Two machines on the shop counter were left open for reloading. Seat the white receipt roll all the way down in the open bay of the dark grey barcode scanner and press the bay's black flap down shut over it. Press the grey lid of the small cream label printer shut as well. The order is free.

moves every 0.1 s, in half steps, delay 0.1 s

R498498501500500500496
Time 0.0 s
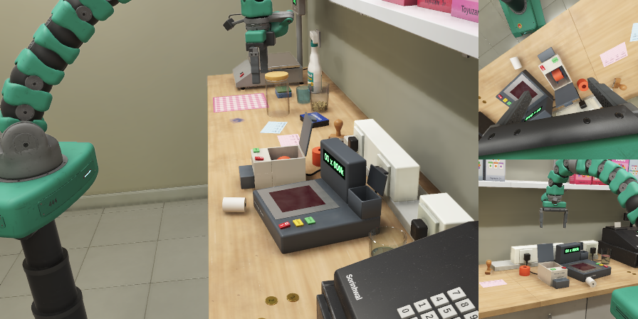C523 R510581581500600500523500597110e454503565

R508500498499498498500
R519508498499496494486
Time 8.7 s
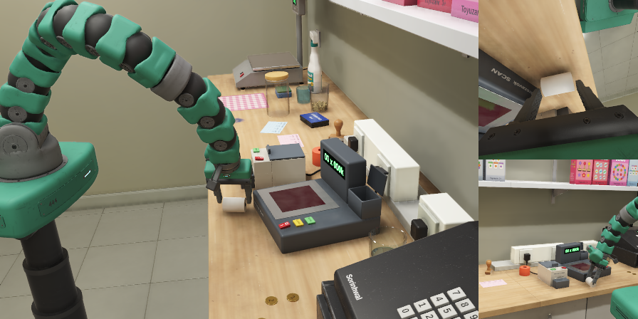C523 R488650532507594534402500519067e445543498

hold
hold
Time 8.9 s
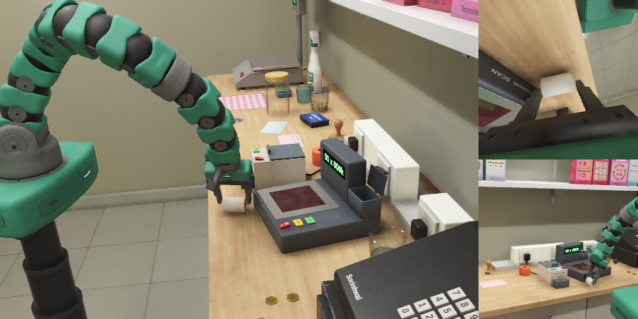C523 R488650532507594534402500519062e445543498

hold
hold
R498498501500500500495
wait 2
R502482499500504500500
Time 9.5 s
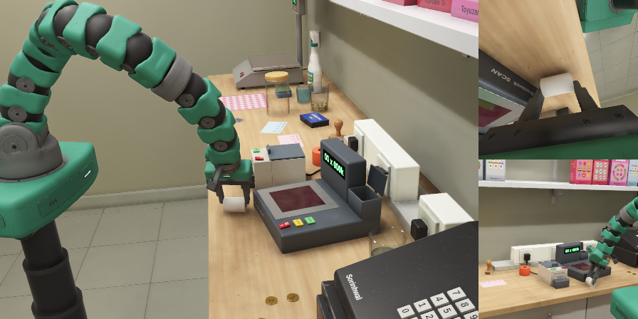C523 R488650532507594534402500519056e445543498

R504462498500508500500
R505440496502512499500
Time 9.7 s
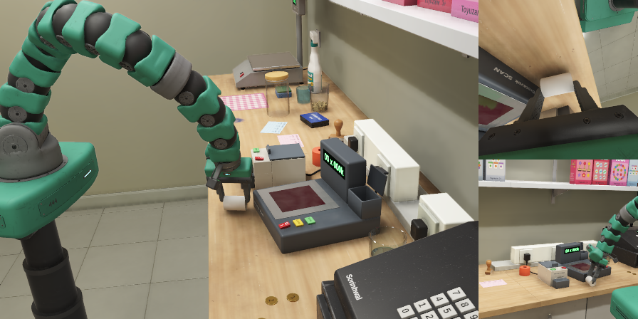C523 R488647532507594533402500521056e445542498

R512422492504518500500
R530414484505526502500
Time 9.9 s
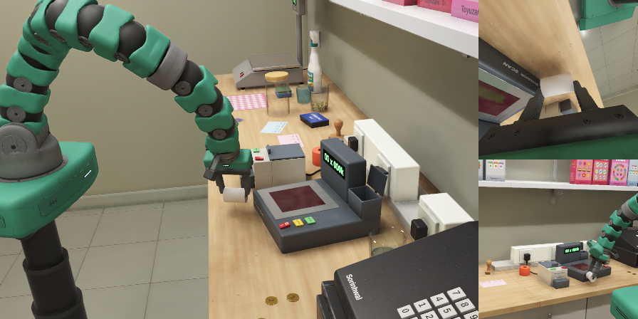C523 R489640532509594534404500526056e443537497

R547416474507532501500
R560432463507534501500
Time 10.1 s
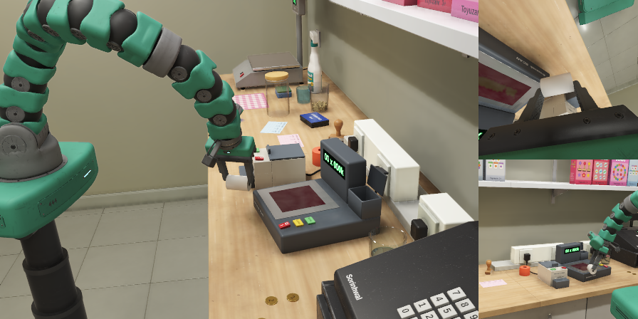C523 R493631530512593535407499537056e440531496

R570446452507536501500
R577458451507538501500
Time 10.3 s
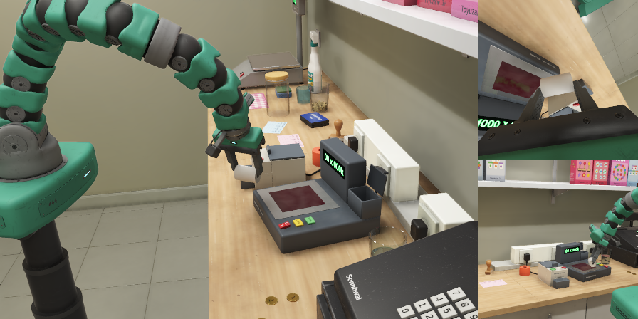C523 R499624525516592536412496548056e440528496

R579464448504538500500e538494511
R581468447504536500500
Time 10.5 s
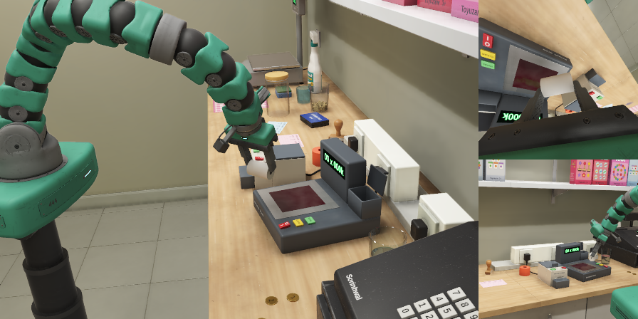C523 R508619519520591536420494560056e442528496

R580468445504536500500
R580466443504538500500
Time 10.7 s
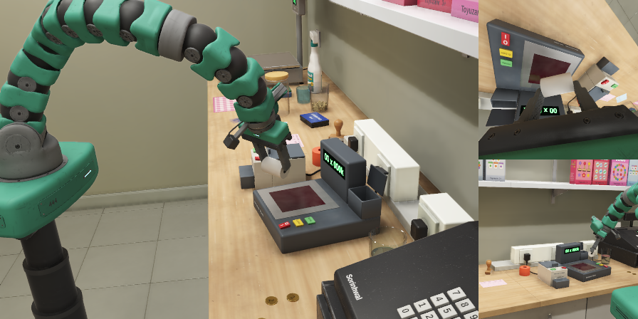C523 R517616513524590535429492570056e447528498

R579470446504538500500
R581472447504536498500e551526520
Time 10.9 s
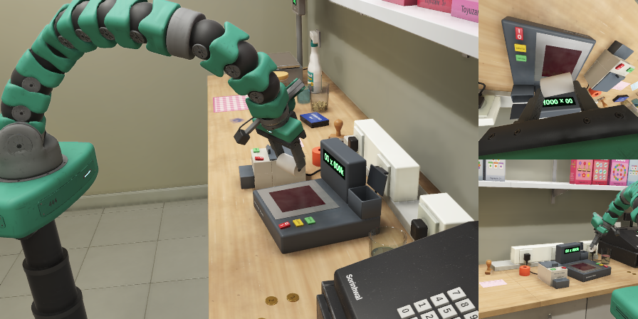C523 R525612507528590534440489579056e452529500

R584472448504536498500e555522505
R586484453504536500500e562530496
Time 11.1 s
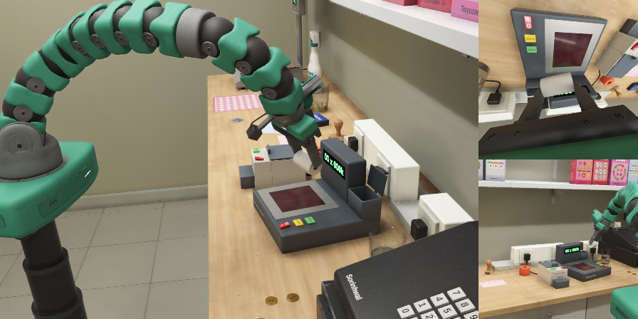C523 R534610502532589531451488586056e458532503

R594498461506534499500e569546488
R592512475504528498500e565554488
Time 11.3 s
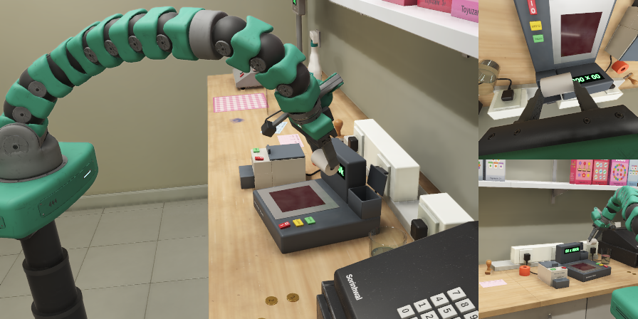C523 R544608497535589529463485592056e465535502

R579524485504522498500e552566489
R559522495503516497500e537562494
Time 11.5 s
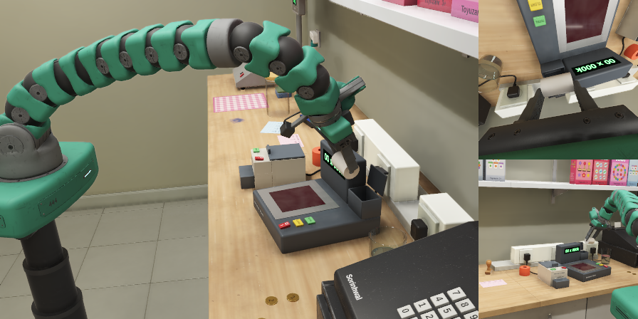C523 R551609495537589527470484594056e472542501

R540516497503512497500
R520504500
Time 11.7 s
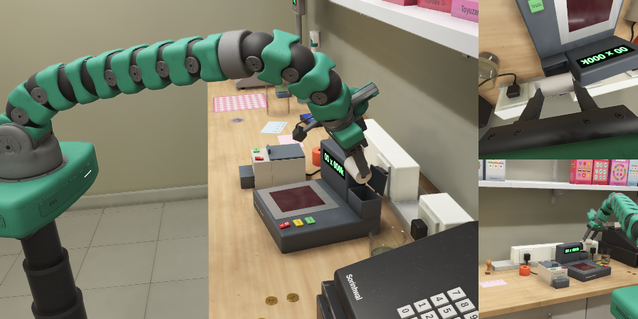C523 R559612494539588526476483596056e477549501

hold
hold
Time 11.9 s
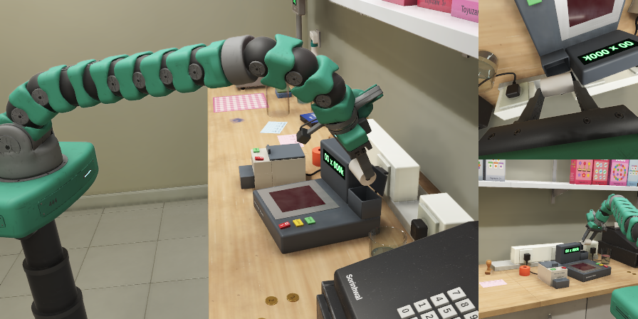C523 R561614494540588525478482596056e479553500

hold
hold
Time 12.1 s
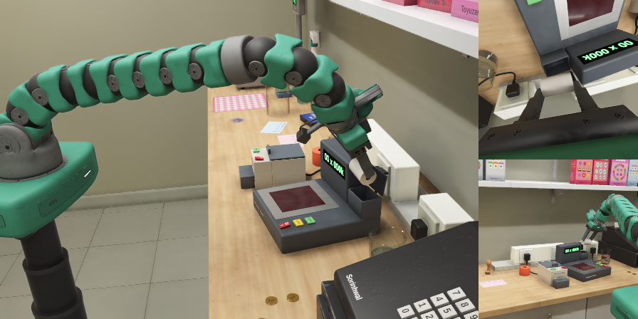C523 R561613494540588525478482596056e478553500

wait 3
R498494501
hold
hold
